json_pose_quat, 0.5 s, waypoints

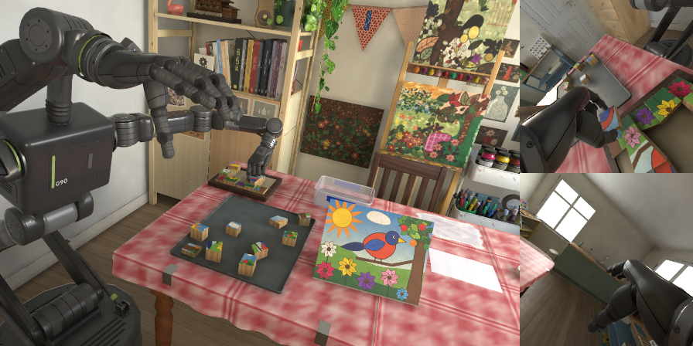R 750 -241 551, 63 8 -77, 76 16 63, 96, tips 15 -12 123, 21 106 124, 4 106 125, -13 107 122, -28 104 102. L 419 571 83, 0 0 -100, -3 100 0, 25, tips 15 -19 125, 16 -74 125, 7 -45 63, -10 -43 56, -22 -42 51. Base. Camera 1024 -600 702, -40 82 -41, 86 49 12
{"right": {"position": [0.750, -0.241, 0.551], "rotation": [0.231, 0.601, 0.724, 0.246], "gripper": 0.096, "thumb": [0.015, -0.012, 0.123], "index": [0.021, 0.106, 0.124], "middle": [0.004, 0.106, 0.125], "ring": [-0.013, 0.107, 0.122], "little": [-0.028, 0.104, 0.102]}, "left": {"position": [0.419, 0.571, 0.083], "rotation": [0.001, -0.015, 1.000, -0.002], "gripper": 0.025, "thumb": [0.015, -0.019, 0.125], "index": [0.016, -0.074, 0.125], "middle": [0.007, -0.045, 0.063], "ring": [-0.010, -0.043, 0.056], "little": [-0.022, -0.042, 0.051]}, "base": [0.000, 0.000, 0.000]}

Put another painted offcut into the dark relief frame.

{"right": {"position": [0.748, -0.242, 0.551], "rotation": [0.231, 0.603, 0.723, 0.246]}, "left": {"position": [0.419, 0.571, 0.084], "rotation": [0.002, -0.015, 1.000, -0.004], "gripper": 0.010, "thumb": [0.016, -0.033, 0.122], "index": [0.017, -0.061, 0.123], "little": [-0.021, -0.041, 0.051]}, "base": [-0.020, 0.072, 0.115]}
